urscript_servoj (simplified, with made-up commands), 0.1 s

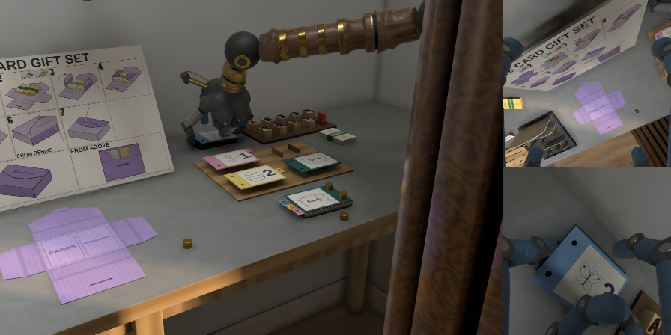R joints 33 67 -97 84 -140 63 -30, 871 -115 23, 53 3 -85, 6 -100 0, 105, tips 0 -62 179, 55 0 179, 0 63 179, 26 0 113. L joints -41 102 82 84 -98 -98 64, 773 241 405, 4 -2 -100, 32 -95 3, 195, tips 0 110 179, 110 0 179, 0 -110 179, -110 0 179. Torso joints 365. Camera -255 396 470, 80 -44 -40, -48 -87 0
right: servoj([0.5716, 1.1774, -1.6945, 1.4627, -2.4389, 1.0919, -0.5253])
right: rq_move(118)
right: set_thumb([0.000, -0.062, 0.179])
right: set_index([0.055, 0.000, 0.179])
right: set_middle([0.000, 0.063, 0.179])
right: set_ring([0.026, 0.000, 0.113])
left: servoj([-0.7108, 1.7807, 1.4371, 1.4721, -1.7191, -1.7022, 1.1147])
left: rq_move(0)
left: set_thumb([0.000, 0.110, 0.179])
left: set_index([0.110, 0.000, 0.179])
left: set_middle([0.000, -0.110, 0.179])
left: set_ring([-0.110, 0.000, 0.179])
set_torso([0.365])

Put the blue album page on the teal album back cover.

right: servoj([0.5665, 1.1821, -1.6894, 1.4567, -2.4328, 1.0950, -0.5257])
right: rq_move(137)
right: set_thumb([0.000, -0.057, 0.178])
right: set_middle([0.000, 0.055, 0.178])
